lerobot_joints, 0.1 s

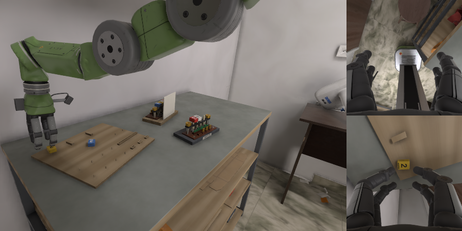R joints 15 42 12 37 151 108 -14, 650 -326 53, 4 8 -100, -81 58 1, 35, tips 18 -25 147, 18 26 146, -18 25 146, -18 -25 146. L joints -18 -22 83 57 105 165 -148, 453 79 190, 0 0 -100, 0 -100 0, 126, tips 18 74 147, 18 -74 147, -18 -74 147, -18 74 147. Torso joints 809. Base. Camera 190 102 357, 13 -92 -37, -99 -16 6
{"right_j1.pos": 15.0, "right_j2.pos": 41.9, "right_j3.pos": 11.8, "right_j4.pos": 36.6, "right_j5.pos": 150.7, "right_j6.pos": 108.1, "right_j7.pos": -13.9, "right_grip.pos": 28, "right_thumb_x.pos": 18.3, "right_thumb_y.pos": -25.3, "right_thumb_z.pos": 146.8, "right_index_x.pos": 18.4, "right_index_y.pos": 25.7, "right_index_z.pos": 146.3, "right_middle_x.pos": -18.4, "right_middle_y.pos": 25.1, "right_middle_z.pos": 146.5, "right_ring_x.pos": -18.4, "right_ring_y.pos": -25.1, "right_ring_z.pos": 146.5, "left_j1.pos": -17.8, "left_j2.pos": -21.9, "left_j3.pos": 82.9, "left_j4.pos": 57.4, "left_j5.pos": 104.6, "left_j6.pos": 165.1, "left_j7.pos": -147.6, "left_grip.pos": 100, "left_thumb_x.pos": 18.4, "left_thumb_y.pos": 74.0, "left_thumb_z.pos": 146.6, "left_index_x.pos": 18.4, "left_index_y.pos": -74.1, "left_index_z.pos": 146.5, "left_middle_x.pos": -18.4, "left_middle_y.pos": -74.1, "left_middle_z.pos": 146.5, "left_ring_x.pos": -18.4, "left_ring_y.pos": 74.1, "left_ring_z.pos": 146.5, "t1.pos": 809.0, "forward.pos": 0.0, "left.pos": 0.0, "turn_left.pos": 0.0}

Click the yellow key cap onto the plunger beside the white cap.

{"right_j1.pos": 14.9, "right_j2.pos": 41.8, "right_j3.pos": 11.0, "right_j4.pos": 36.8, "right_j5.pos": 151.7, "right_j6.pos": 106.1, "right_j7.pos": -13.3, "right_grip.pos": 28, "right_thumb_x.pos": 18.3, "right_thumb_y.pos": -25.3, "right_thumb_z.pos": 146.9, "right_index_x.pos": 18.4, "right_index_y.pos": 25.5, "right_index_z.pos": 146.3, "right_middle_x.pos": -18.4, "right_middle_y.pos": 25.2, "right_middle_z.pos": 146.4, "right_ring_x.pos": -18.4, "right_ring_y.pos": -25.4, "right_ring_z.pos": 146.5, "left_j1.pos": -17.7, "left_j2.pos": -22.0, "left_j3.pos": 83.1, "left_j4.pos": 57.4, "left_j5.pos": 104.6, "left_j6.pos": 165.1, "left_j7.pos": -147.6, "left_grip.pos": 100, "left_thumb_x.pos": 18.4, "left_thumb_y.pos": 74.0, "left_thumb_z.pos": 146.6, "left_index_x.pos": 18.4, "left_index_y.pos": -74.1, "left_index_z.pos": 146.5, "left_middle_x.pos": -18.4, "left_middle_y.pos": -74.1, "left_middle_z.pos": 146.5, "left_ring_x.pos": -18.4, "left_ring_y.pos": 74.1, "left_ring_z.pos": 146.5, "t1.pos": 809.1, "forward.pos": 0.1, "left.pos": 0.0, "turn_left.pos": 0.0}
